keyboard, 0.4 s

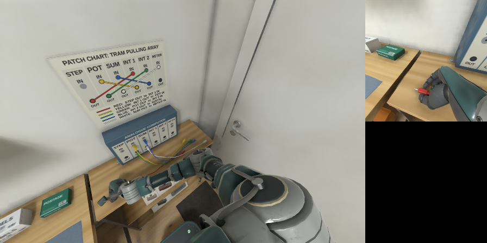R -364 722 166, -44 84 -32, -59 0 81, 9, tips 16 30 124, 16 63 126, 6 43 74, -10 41 66, -22 39 60. Base. Camera 736, 0 71 70, 100 0 0

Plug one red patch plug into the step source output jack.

> a2 r6 x9 thumb 0 6 0 index 1 -9 0
